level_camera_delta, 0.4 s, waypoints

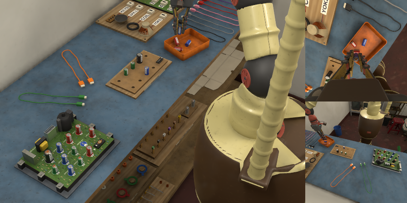R 130 1091 1611, -1 100 -1, 99 1 -12, 16. Camera 1961, 1 69 73, 100 -1 0

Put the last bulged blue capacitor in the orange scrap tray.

R527518547502507499484
